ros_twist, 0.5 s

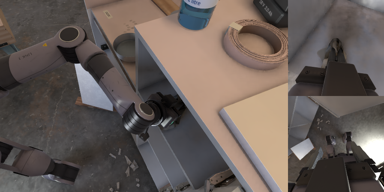R 340 6 1018, 0 0 -100, 0 -100 0, 94. L 575 467 899, 42 67 -62, 84 -54 -1, 8. Camera 536 178 1400, -13 49 -86, 95 31 4

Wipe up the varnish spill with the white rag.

right_twist: {linear: {x: 0.000, y: -0.001, z: 0.000}, angular: {x: 0.00, y: 0.00, z: 0.00}}
right_gripper: {position: 0.094}
left_twist: {linear: {x: -0.046, y: 0.040, z: 0.000}, angular: {x: 0.00, y: 0.00, z: 0.00}}
left_gripper: {position: 0.004}
